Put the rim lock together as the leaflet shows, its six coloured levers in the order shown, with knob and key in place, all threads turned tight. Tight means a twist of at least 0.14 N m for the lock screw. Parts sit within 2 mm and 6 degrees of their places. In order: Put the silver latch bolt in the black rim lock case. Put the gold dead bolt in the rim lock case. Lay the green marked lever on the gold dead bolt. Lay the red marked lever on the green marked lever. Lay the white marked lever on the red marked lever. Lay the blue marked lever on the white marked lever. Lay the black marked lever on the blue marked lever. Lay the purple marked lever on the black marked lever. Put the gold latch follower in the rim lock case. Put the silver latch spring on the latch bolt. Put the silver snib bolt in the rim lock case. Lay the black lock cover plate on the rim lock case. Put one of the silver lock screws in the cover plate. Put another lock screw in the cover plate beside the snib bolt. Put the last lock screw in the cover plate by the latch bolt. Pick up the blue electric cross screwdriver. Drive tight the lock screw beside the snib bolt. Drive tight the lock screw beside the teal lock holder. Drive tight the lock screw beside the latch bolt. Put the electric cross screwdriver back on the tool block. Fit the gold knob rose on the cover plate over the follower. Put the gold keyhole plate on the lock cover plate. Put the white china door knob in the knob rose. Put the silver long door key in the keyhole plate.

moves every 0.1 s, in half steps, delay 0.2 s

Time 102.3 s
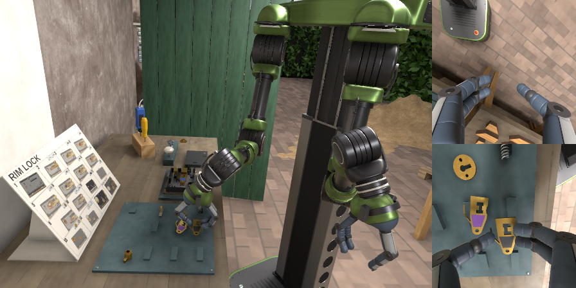C522 R492648439496600499600504503027t500478629i512522630m488523631e543608519 L586611368500600500553500415043t500531645i512471646m488470646e604612442

R470492627501498502500
R470492627
R470494627
R470494627
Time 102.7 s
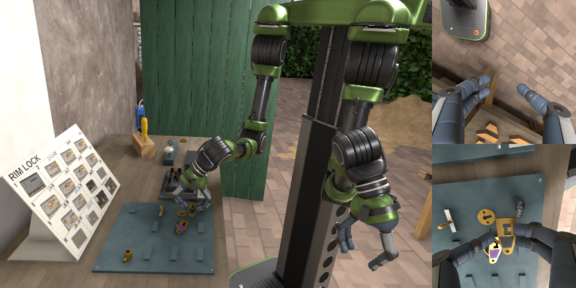C522 R486647460496600499600504504027t500478629i512522630m488523631e547612535 L586611368500600500553500415043t500531645i512471646m488470646e604612442

R472494626
R472492626501500502500
R472492626
R470492627
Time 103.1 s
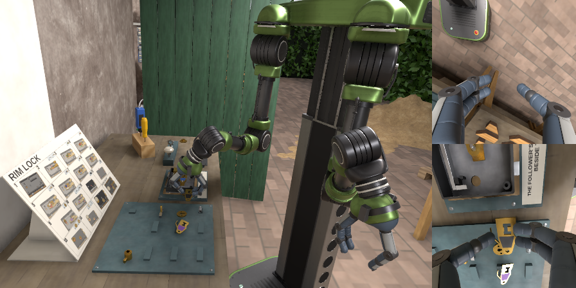C522 R481646482496600499600504504027t500478629i512522630m488523631e554613547 L586611368500600500553500415043t500531645i512471646m488470646e604612442

R469492625501500502500
R472494621
R475500606
R481508587
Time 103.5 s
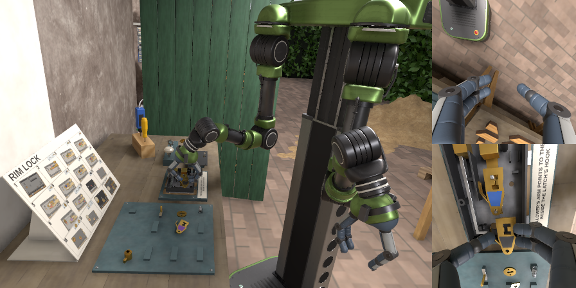C522 R476645503496600499600504505027t500478629i512522630m488523631e563613554 L586611368500600500553500415043t500531645i512471646m488470646e604612442

R488512558501500502500
R495512532
Rt500506497i500496499m500494498
R500504504
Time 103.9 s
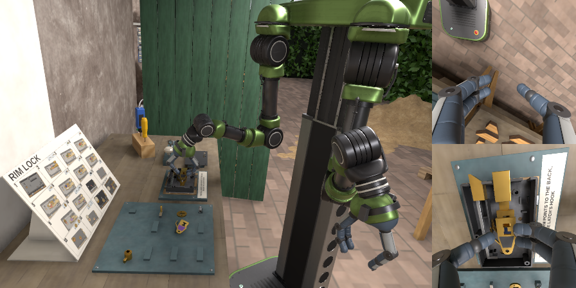C522 R473647515495600499600505505027t500478629i512522630m488523631e567612555 L586611368500600500553500415043t500531645i512471646m488470646e604612442

R501502502
hold
hold
hold
